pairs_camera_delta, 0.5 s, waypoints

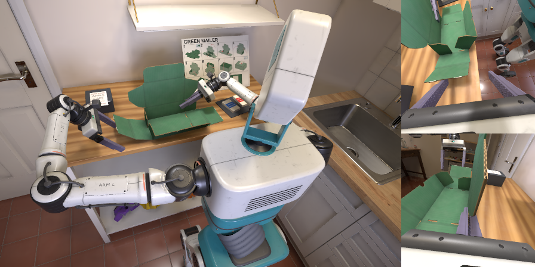R -96 -144 1142, -85 53 1, -42 -67 61, 2. L -348 13 933, 41 40 82, 41 73 -55, 124. Base. Camera 767, 9 -70 -71

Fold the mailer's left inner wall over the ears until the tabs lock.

R: position x=-2 y=+2 z=+1 rotation rx=+0.3 ry=+0.1 rz=-0.1 grip=-2 | L: position x=+74 y=-37 z=-13 rotation rx=+9.2 ry=-9.8 rz=+6.3 | base forward=+0 left=+0 turn_left=+0.0
